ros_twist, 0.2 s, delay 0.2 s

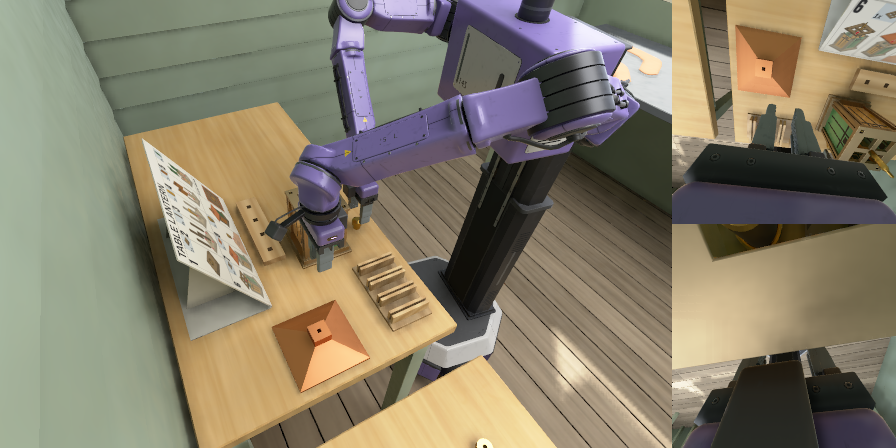R 397 -8 64, 0 0 -100, 14 -99 0, 55. L 579 244 222, 0 0 -100, 14 -99 0, 24. Base. Camera 708 697 806, -23 -66 -72, -95 31 2

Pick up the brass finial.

right_twist: {linear: {x: 0.007, y: -0.006, z: -0.113}, angular: {x: 0.00, y: 0.00, z: 0.00}}
right_gripper: {position: 0.055}
left_twist: {linear: {x: 0.000, y: 0.000, z: 0.000}, angular: {x: 0.00, y: 0.00, z: 0.00}}
left_gripper: {position: 0.024}
cmd_vel: {linear: {x: 0.000, y: 0.000}, angular: {z: 0.00}}
